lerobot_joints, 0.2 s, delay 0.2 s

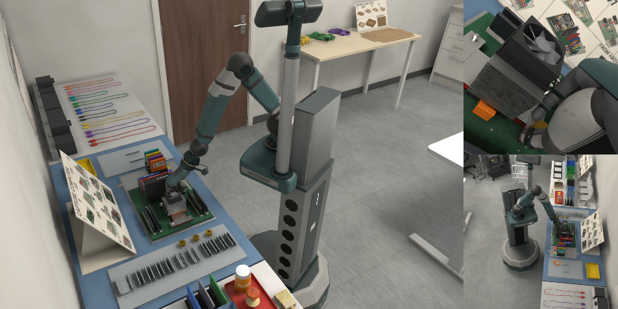R joints -61 27 129 -13 0, 282 426 53, 0 0 -100, 49 87 0, 6, tips 15 31 125, 16 60 125, 6 44 74. Torso joints 602. Base. Camera -608 1209 1064, 50 -65 -57, -80 -61 -1
{"j1.pos": -60.7, "j2.pos": 27.1, "j3.pos": 129.0, "j4.pos": -13.2, "j5.pos": 0.0, "grip.pos": 6, "thumb_x.pos": 15.2, "thumb_y.pos": 30.9, "thumb_z.pos": 124.7, "index_x.pos": 15.7, "index_y.pos": 60.0, "index_z.pos": 124.6, "middle_x.pos": 6.3, "middle_y.pos": 43.5, "middle_z.pos": 74.3, "t1.pos": 601.7, "forward.pos": 0.0, "left.pos": 0.0, "turn_left.pos": 0.0}

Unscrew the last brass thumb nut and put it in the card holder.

{"j1.pos": -57.4, "j2.pos": 27.5, "j3.pos": 128.0, "j4.pos": -12.4, "j5.pos": 0.1, "grip.pos": 6, "thumb_x.pos": 14.1, "thumb_y.pos": 32.5, "thumb_z.pos": 124.1, "index_x.pos": 15.2, "index_y.pos": 61.7, "index_z.pos": 125.2, "middle_x.pos": 6.2, "middle_y.pos": 43.5, "middle_z.pos": 74.9, "t1.pos": 601.7, "forward.pos": -0.1, "left.pos": 0.0, "turn_left.pos": 0.0}
